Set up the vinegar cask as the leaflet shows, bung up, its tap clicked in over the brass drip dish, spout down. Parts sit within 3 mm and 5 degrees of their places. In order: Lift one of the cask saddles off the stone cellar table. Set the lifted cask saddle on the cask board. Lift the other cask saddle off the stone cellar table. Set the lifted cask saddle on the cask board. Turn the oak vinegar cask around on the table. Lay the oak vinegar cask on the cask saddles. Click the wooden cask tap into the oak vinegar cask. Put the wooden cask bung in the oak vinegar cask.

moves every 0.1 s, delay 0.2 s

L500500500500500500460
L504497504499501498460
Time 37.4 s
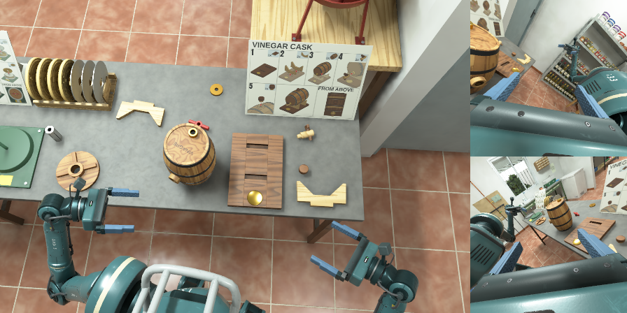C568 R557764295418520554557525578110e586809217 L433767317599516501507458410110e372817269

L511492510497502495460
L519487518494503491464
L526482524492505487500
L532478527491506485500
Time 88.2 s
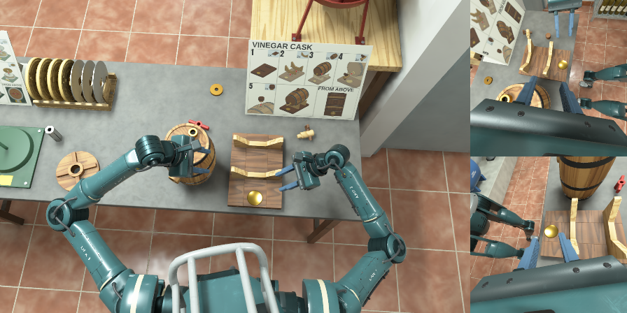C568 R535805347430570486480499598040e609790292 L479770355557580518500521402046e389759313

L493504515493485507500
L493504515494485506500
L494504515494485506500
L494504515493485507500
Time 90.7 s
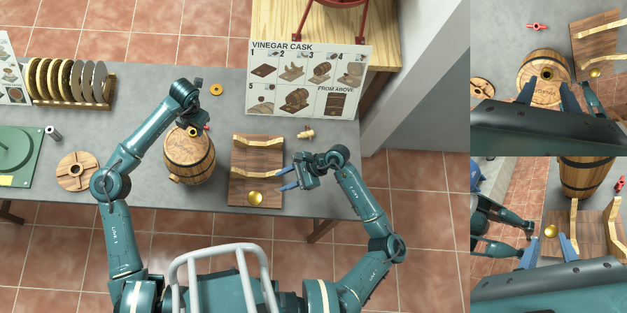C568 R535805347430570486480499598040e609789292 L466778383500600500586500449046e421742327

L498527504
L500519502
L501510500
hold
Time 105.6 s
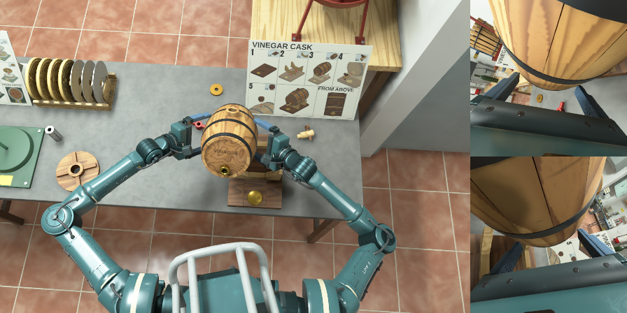C568 R516792382437541566507418557110e604791297 L478792389573543553493582443110e385764308

R514493501518496500500 L539495495518503496500e520546508
R513493500518496500500 L538495495518503496500e523552504
R511493501519496500500 L536494495519503496500
R507496500519495499500 L532497495519502496500
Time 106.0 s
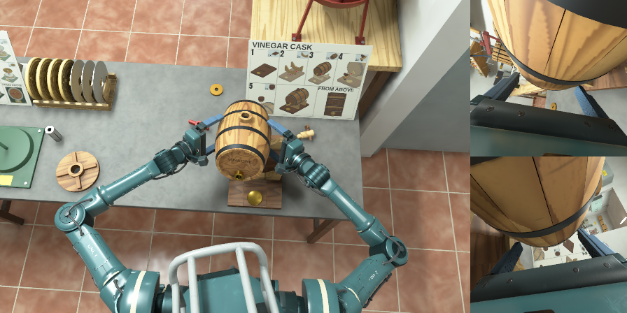C568 R527792384437525573503406535110e611792288 L489793389573527563495594466110e389776310

R504500500519496499500 L529501495518502496500e531550492
R501508499515497500500 L524509495515503497500e530545489
R496518498509497500500 L519519495509503497500
R491518498 L514520496
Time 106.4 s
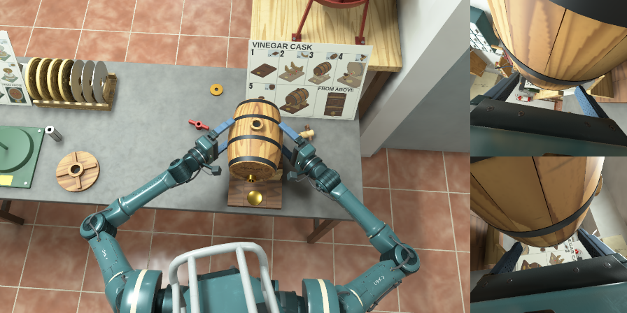C568 R536793385436507576500400508110e617788283 L498795389573507568498600492110e399799307

R488512498 L511513496
R488505498 L511505496
R488499498 L511500496e508504501
R488496498
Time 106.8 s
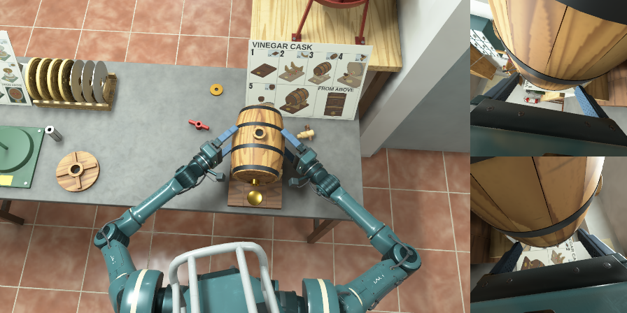C568 R538803385435502576498400501110e617787283 L500805389573501568499600500110e405809302

L511495496
R488494498
R488494498501497502500
hold
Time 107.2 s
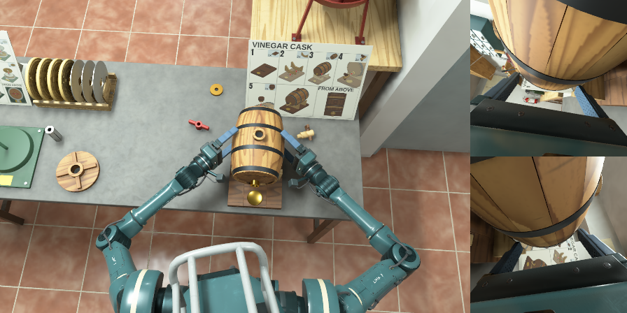C568 R538805385435502576498400501110e616788283 L500806389573501568499600499110e406811301

hold
R488497498502496502500 L512497493501501499500
R489502497502494503500 L512501492502499499500e517519489
R489504497 L512504493501500499500e516517490
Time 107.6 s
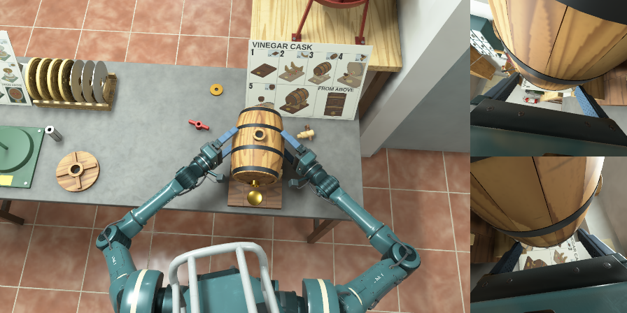C568 R538805385435502576498400501110e617787283 L500806389573502568498600499110e406811301

R488502498 L511503495e510507497
R487502498 L510503496e506503501
R488502498 L511503496e506502502
R488500498 L511501497e505501503
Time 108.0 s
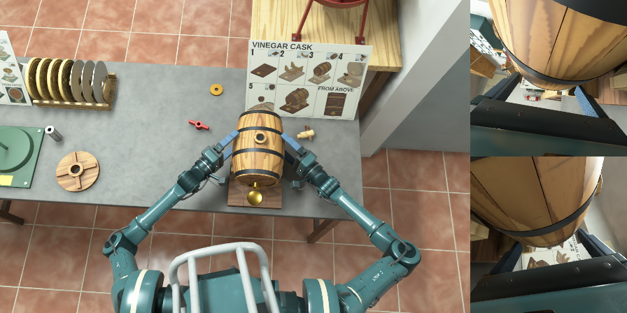C568 R538809385433500574500400500110e616785285 L501810388571502570497600501110e410817296

Le504500503
hold
hold
R491500498500498501500 L508501497500502499500
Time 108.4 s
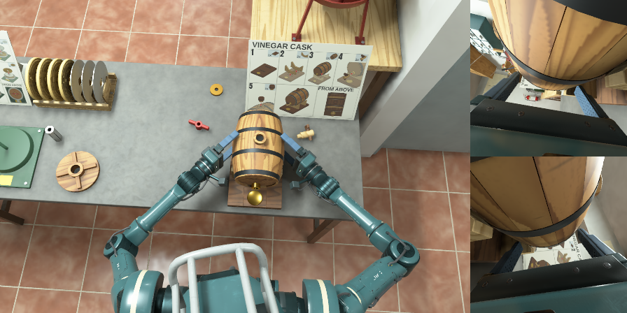C568 R538810385433500574500400500110e616786285 L501811388571501570497600501110e410817296

R494500499500499500500 L505501498500501499500
R497500499 L502501499500501500500
R500500500500500500500 L499501499
R504500500 L496501500
R506500499 L494500500
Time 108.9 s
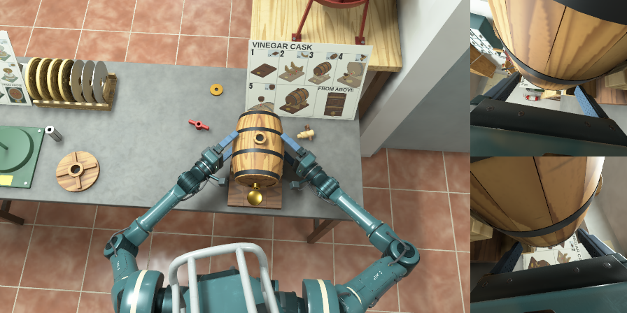C568 R538810385433500574500400500110e616786285 L500811388571501570498600501110e410818296

R505499499 L495500501e498501497
R503499500 Le501503497
L499501500
hold
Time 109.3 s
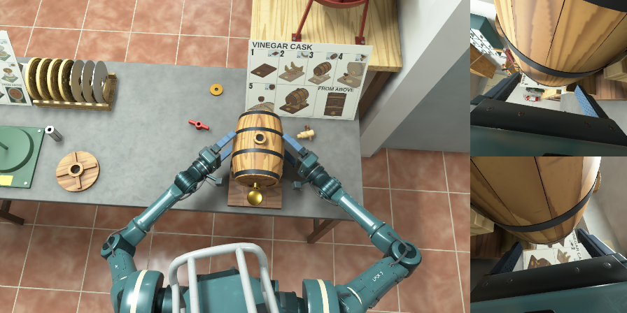C568 R540810385433500574500400500110e617785285 L498811388572501570498600500110e408817295

hold
hold
R511495496 L491495498
R522489492 L481489495
R525486491 L475480489
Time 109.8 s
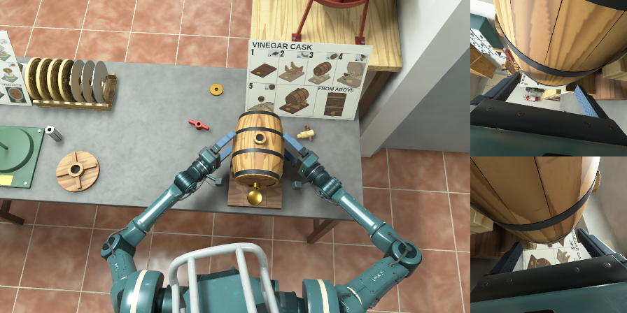C568 R540810385433500574499400500110e617785285 L498811388572501570498600501110e408817295

R523488492 L474471485
R514493495 L482463481
R505497498 L491458478
L497457478
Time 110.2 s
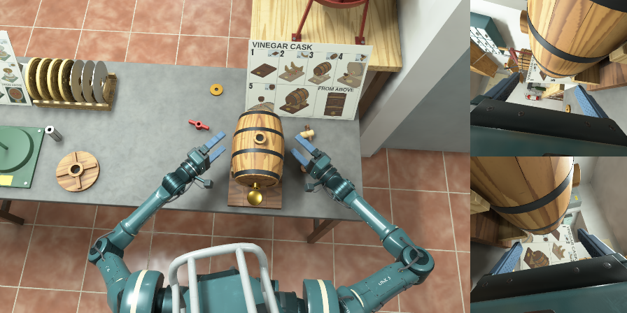C568 R550805381433501574499400500110e622778279 L488803383572501570498600500110e399813291

L498457478
L499456477501500500500e498495504
L498457477
L498457477
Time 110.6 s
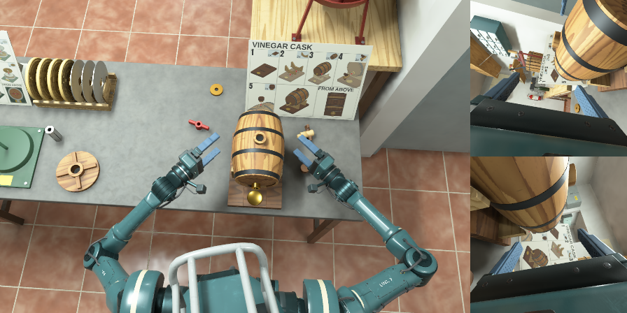C568 R551804381433500574499400500110e623777278 L486784374572502570497600500110e397813289

L499459478500500500500
L500466482
L500476487
L500487494
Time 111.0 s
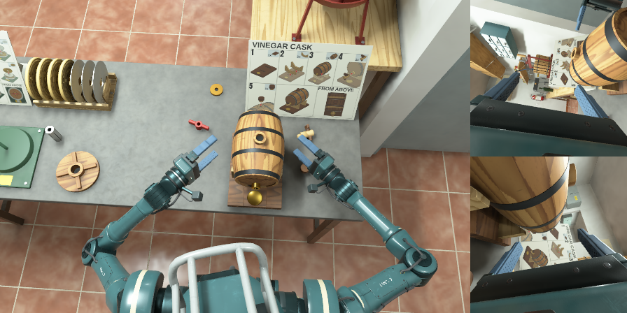C568 R551804381433500574499400500110e623777279 L485765363571501570497600501110e396809294

hold
hold
hold
hold
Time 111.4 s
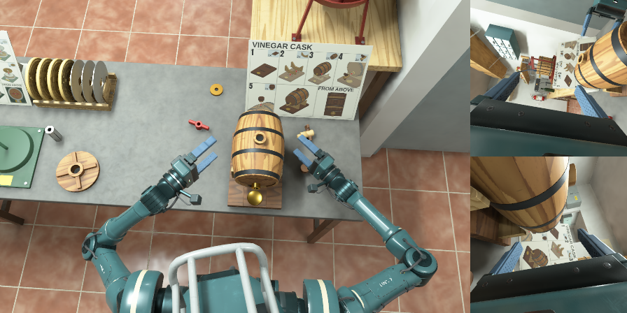C568 R551804381433500574499400500110e623777279 L485758360572501570497600501110e396807297

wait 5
B501497498
B501493497
L501500501 B501489496
B501486494
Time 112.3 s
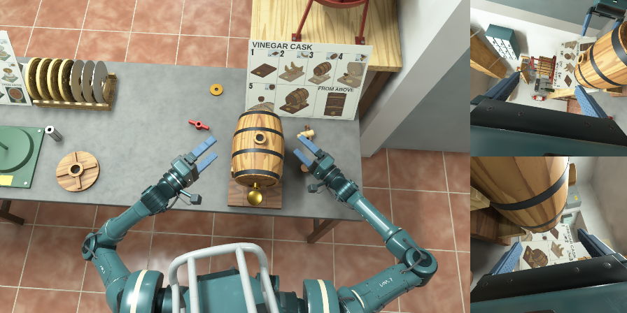C568 R552804381433501574499400500110e623777278 L486758360572501570498600501110e397807297

B502482492
B502479491
B502476490
B502474489
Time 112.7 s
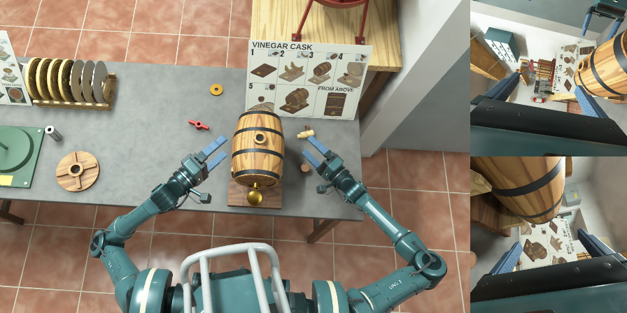C568 R560804380434501575499400500110e630777276 L494758361573501568498600501110e404807299

B503471488
B503469487
B503467487
B503466486
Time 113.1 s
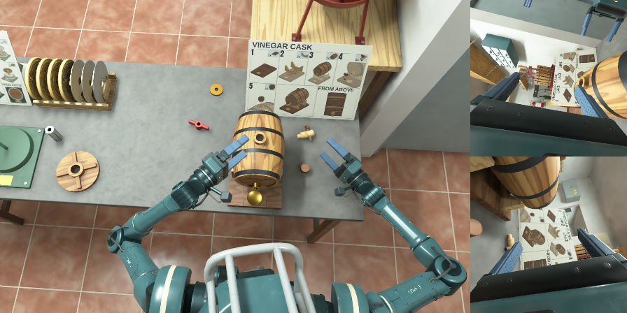C568 R577804378437501578499400500110e643777272 L510758361575501566498600501110e417807302

B503464485
B503463484
B503462484
B503462484
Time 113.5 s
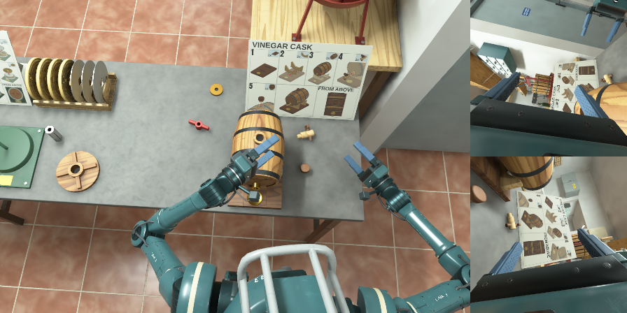C568 R598804375440501580499400500110e659777266 L530758361578501563498600501110e436807306

B504462484
B504462484
L500500500 B503463485
B503464485
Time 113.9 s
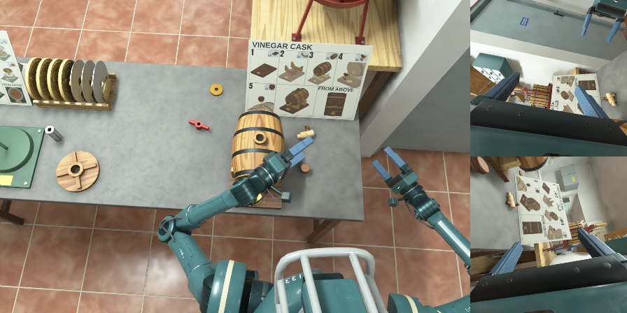C568 R622804370444501583499400500110e677777258 L554758359581501559498600501110e456807309

B503465486
B503466486
B503468487
B503471488
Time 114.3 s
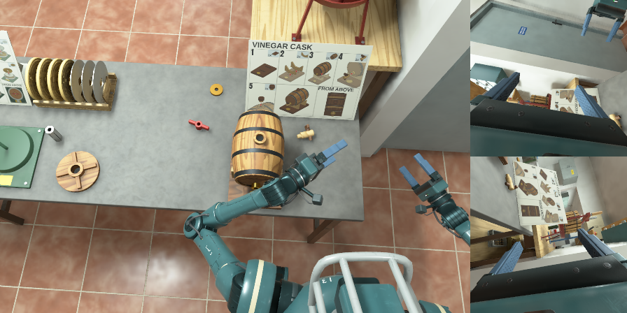C568 R644804364448501586499400500110e694777250 L575758357584501555498600501110e476807311

B502473489
B502477490
B502479491
B502482492
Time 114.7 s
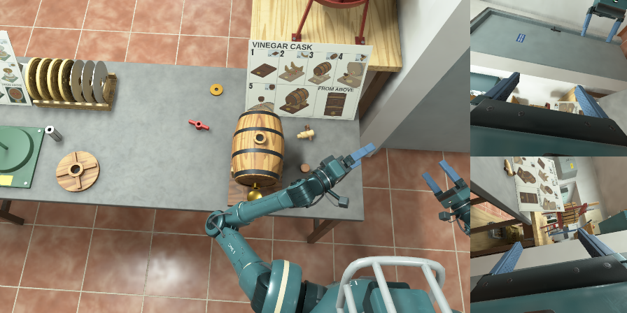C568 R662804359452501588500400500110e708777243 L593758354586501552498600501110e492807312

B501485494
B501489495
B501493497
B500496498
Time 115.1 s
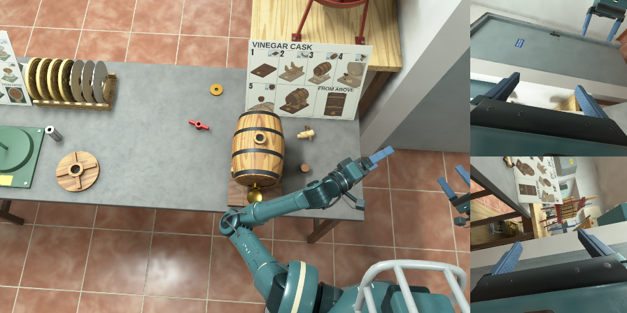C568 R673804355454500589500400500110e716777238 L604758352587501550498600501110e502807313

hold
hold
hold
hold
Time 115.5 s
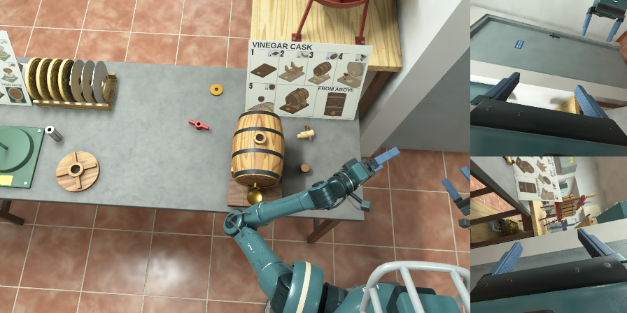C568 R676804354454500589499400500110e718777237 L607758351587501549498600502110e504807313

hold
hold
L499502511497498501461
L499504523494495502500
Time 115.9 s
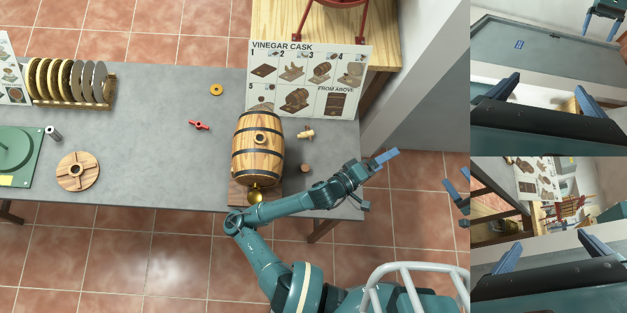C568 R676804354454500589499400500110e718777237 L607758351587501549498600502110e504807313

L499505536491492504500
L498507545488490505500
L497509547487489506500
L496511544487488506500
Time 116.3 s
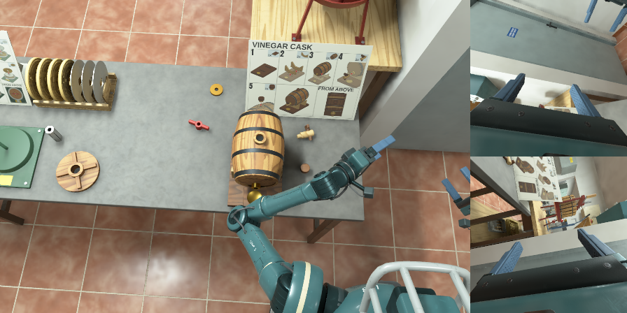C568 R676804354454500589499400500110e718777237 L606760363582510556494599491086e507805316

L495512541487488505500
L494514539487489505500
L492516536487489506500
L491518532487488506500
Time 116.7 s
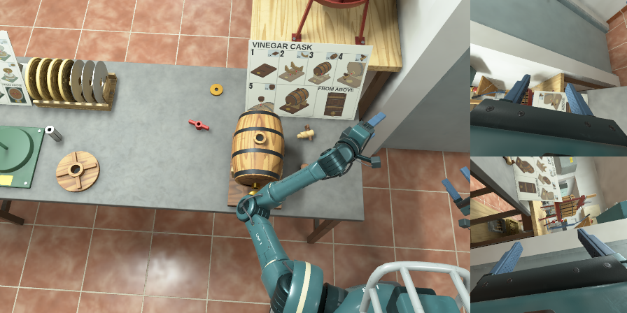C568 R676804354454501589499400500110e718777237 L604765382570529565490595469071e514799323

L490520529487488506500
L489521526487489505500
L488522524487488505500e514493506
L488523521487488506500e515493506
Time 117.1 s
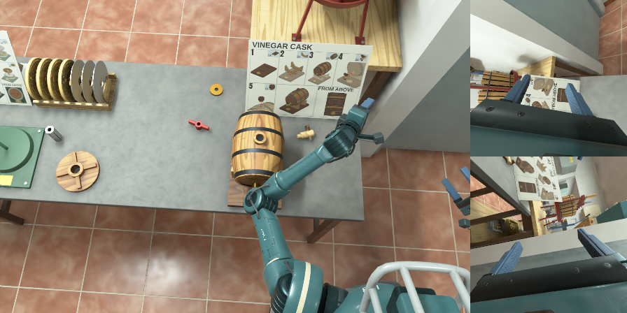C568 R676804354454501589499400500110e718777237 L600773397555548569489585449071e520794327

L488525518487489506500e512493505
L487526517487489505500e511493505
L486528514487489505500e510494504
L485529512487488506500e510494503
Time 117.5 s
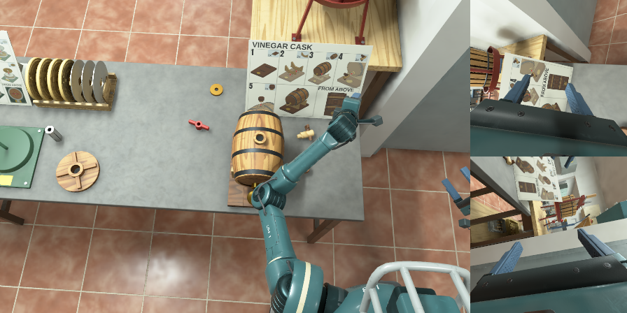C568 R676804354454501589499400500110e718777237 L594784406539565565494573432071e525791330

L484529509488489506500e509495503
L484530506487489506500
L482533503487488506500e503493503
L482535501487489505500e500494502
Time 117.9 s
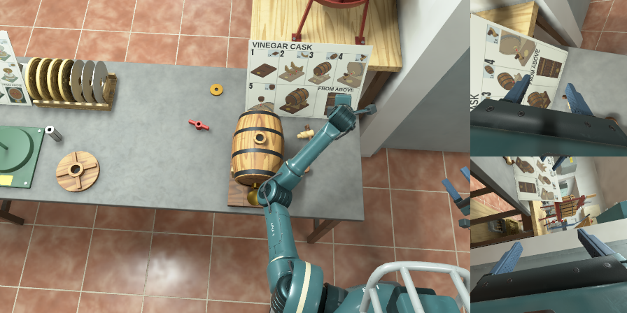C568 R676804354454501589499400500110e718777237 L587797411522580556501557418071e530788331

L480537498487489505500
L479538494487489505500
L479540490487488506500e499502499
L480539489488489506500e499501500
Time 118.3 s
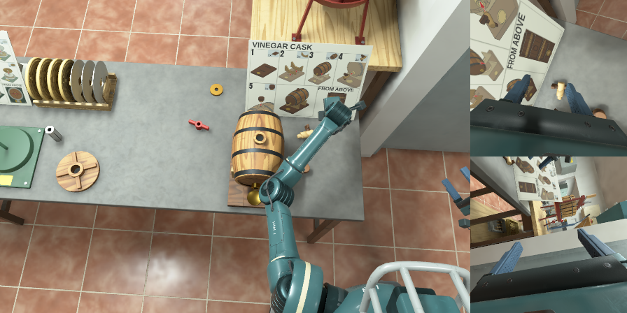C568 R676804354454501589499400500110e718777237 L578812410507591541513540409071e531787332

L483530492490492504500
L489520494493495502500
L495511496496497502500
L497506498
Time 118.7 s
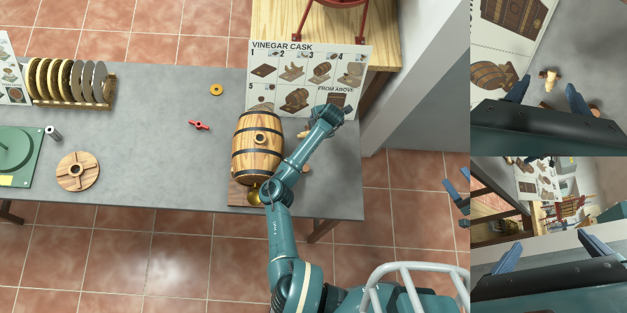C568 R676804354454501589499400500110e718777237 L570827406495596526524526407071e531788332

L499502500500499500500
hold
hold
hold
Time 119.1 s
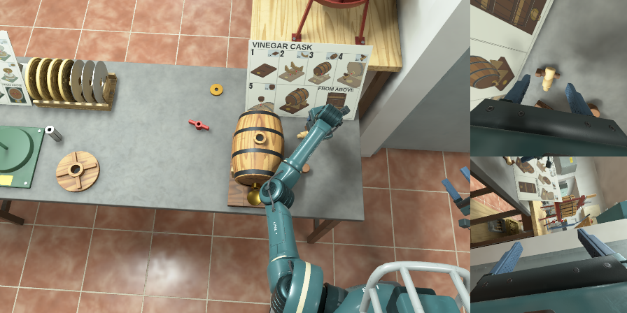C568 R676804354454501589499400500110e718777237 L569830406494597524526524407071e531788332

hold
L498515504
L496530508500499501500
L496531508
L498522506500499500500
L499511503
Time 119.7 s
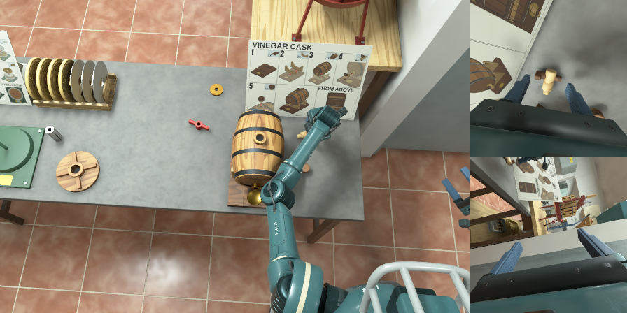C568 R676804354454501589499400500110e718777237 L568836407493597523527524407071e533789331

hold
L500500500
L500500500500500500460
L500500500500500500460
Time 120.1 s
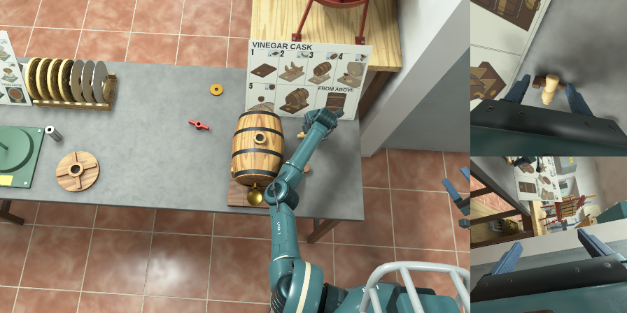C568 R676804354454501589499400500110e718777237 L568842409493597523527524407071e535790331

L500500500500500500460
L500500500500500500460
L500500500500500500490
L500500500500500500490
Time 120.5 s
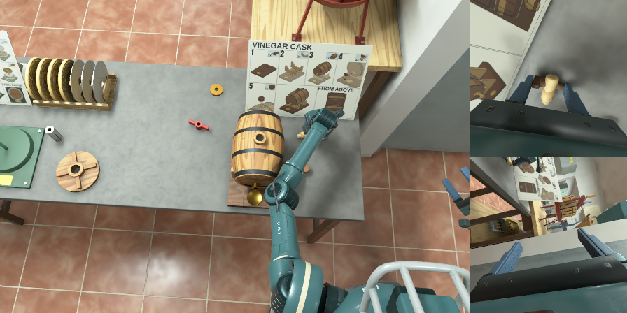C568 R676804354454501589499400500110e718777237 L568842409493597523527524407059e535790331

L500500500500500500490
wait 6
L499500499
hold
hold
hold
L500489500
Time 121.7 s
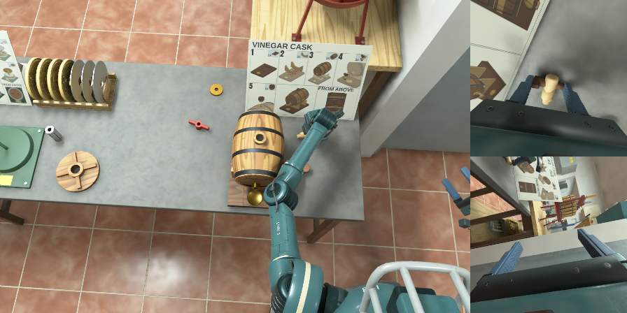C568 R676804354454500589499400500110e718777237 L567842409493597523527524407059e535790331

L500477500
L500464500
L500455500
L500451501500500500500
